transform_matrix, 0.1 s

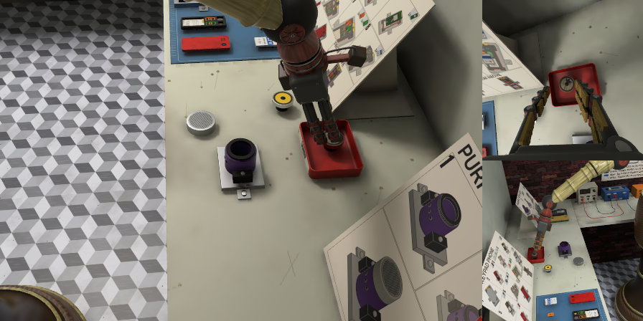R 813 263 77, 34 22 -91, 4 -97 -22, 58. Camera 685 -404 703, -3 66 -75, 100 7 2
matrix: 0.938 0.044 0.344 0.813 -0.035 -0.974 0.222 0.263 0.345 -0.220 -0.912 0.077; gripper: 0.058

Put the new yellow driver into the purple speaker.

matrix: 0.933 0.088 0.348 0.788 0.022 -0.982 0.188 0.296 0.358 -0.167 -0.919 0.100
